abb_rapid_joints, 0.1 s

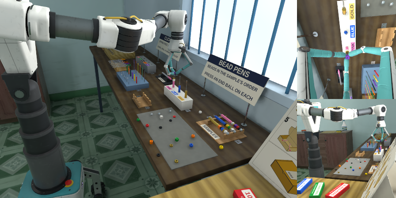R joints 80 -2 -77 58 72 -94 -97, 687 85 99, 0 0 -100, -90 44 0, 10, tips 0 -8 167, 12 7 166, -10 6 167. Torso joints 346. Base. Camera 332 -883 506, 19 87 -46, 98 -22 0
MoveAbsJ [80.0,-1.5,-77.2,57.5,72.4,-93.9,-97.1], vmax, fine, tool0;
g_MoveTo 9.9;
Set_thumb [0.0,-8.3,167.1];
Set_index [12.2,6.9,166.4];
Set_middle [-10.2,5.9,166.6];
Set_torso [345.9];
Set_base [0.0,0.0,0.0];

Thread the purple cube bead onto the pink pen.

MoveAbsJ [78.7,-1.9,-77.8,56.6,71.5,-92.4,-97.5], vmax, fine, tool0;
g_MoveTo 0.0;
Set_thumb [0.0,-5.3,165.5];
Set_index [8.2,4.2,164.0];
Set_middle [-6.9,4.6,164.8];
